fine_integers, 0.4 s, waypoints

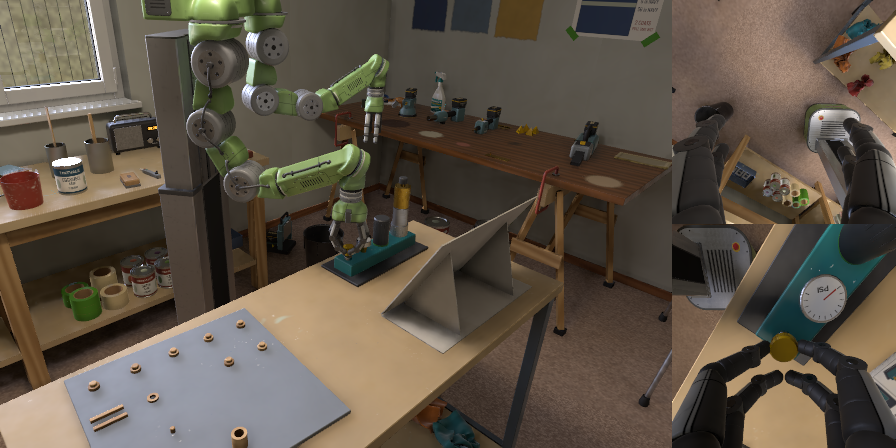R 423 -217 92, -1 -2 -100, 100 3 -1, 26, tips 18 -21 146, 18 22 147, -18 8 142, -18 -9 143. L 416 457 233, 0 0 -100, 0 -100 0, 126, tips 18 74 147, 18 -74 147, -18 -74 147, -18 74 147. Base. Camera 575 -1401 751, -14 89 -44, 99 17 2
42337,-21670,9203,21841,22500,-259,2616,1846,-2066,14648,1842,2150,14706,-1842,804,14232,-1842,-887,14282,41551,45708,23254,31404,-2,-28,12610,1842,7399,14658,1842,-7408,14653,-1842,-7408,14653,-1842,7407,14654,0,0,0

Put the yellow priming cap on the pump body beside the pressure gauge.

42337,-21670,8603,21799,22576,-134,1081,1846,-1282,14395,1842,949,14353,-1842,1054,14332,-1842,-1134,14331,41558,45660,23275,31409,-2,-13,12610,1842,7401,14657,1842,-7409,14653,-1842,-7409,14653,-1842,7408,14653,31,35,0
